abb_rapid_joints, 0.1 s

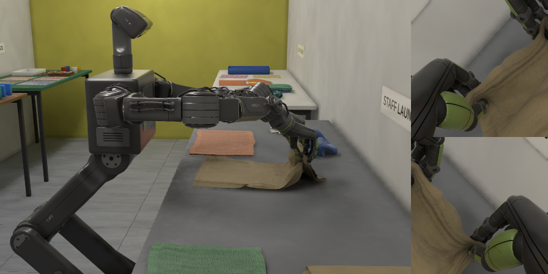R joints 97 34 -102 90 63 -42 51, 615 -71 105, 15 15 -98, 91 37 20, 1, tips 15 35 124, 20 51 126, 6 52 127, -12 48 122, -28 48 109. L joints 74 30 -68 95 43 -70 45, 601 71 102, 18 -3 -98, -94 29 -18, 0, tips 18 -49 120, 22 -63 126, 4 -56 124, -12 -53 122, -28 -55 109. Torso joints 326. Base. Camera 435 -1586 539, -9 97 -24, 100 9 -1
T_ROB_R: MoveAbsJ [97.1,33.9,-101.7,90.5,63.2,-42.1,51.3], vmax, fine, tool0;
T_ROB_R: g_MoveTo 1.3;
T_ROB_R: Set_thumb [15.0,35.3,124.5];
T_ROB_R: Set_index [20.3,50.7,125.7];
T_ROB_R: Set_middle [6.0,52.4,126.6];
T_ROB_R: Set_ring [-12.4,48.4,121.9];
T_ROB_R: Set_little [-27.6,48.4,109.2];
T_ROB_L: MoveAbsJ [73.6,30.1,-68.3,95.4,43.1,-70.0,45.0], vmax, fine, tool0;
T_ROB_L: g_MoveTo 0.0;
T_ROB_L: Set_thumb [18.5,-49.0,119.6];
T_ROB_L: Set_index [22.0,-62.9,125.9];
T_ROB_L: Set_middle [3.8,-56.2,124.4];
T_ROB_L: Set_ring [-12.3,-53.3,121.9];
T_ROB_L: Set_little [-28.0,-54.9,109.2];
Set_torso [325.6];
Set_base [0.0,0.0,0.0];

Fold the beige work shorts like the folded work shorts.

T_ROB_R: MoveAbsJ [98.1,37.1,-100.6,97.7,56.3,-43.7,56.9], vmax, fine, tool0;
T_ROB_R: g_MoveTo 0.0;
T_ROB_R: Set_thumb [18.9,69.2,108.8];
T_ROB_R: Set_index [19.2,30.7,117.1];
T_ROB_R: Set_middle [4.9,41.1,120.1];
T_ROB_R: Set_ring [-12.2,47.1,121.3];
T_ROB_R: Set_little [-27.5,48.4,109.2];
T_ROB_L: MoveAbsJ [74.0,32.3,-67.9,102.0,39.6,-71.8,48.4], vmax, fine, tool0;
T_ROB_L: Set_thumb [18.4,-66.0,110.5];
T_ROB_L: Set_index [20.2,-42.0,117.9];
T_ROB_L: Set_middle [4.0,-50.3,121.1];
T_ROB_L: Set_ring [-12.3,-53.2,121.9];
Set_torso [327.2];
Set_base [-0.1,0.1,0.0];
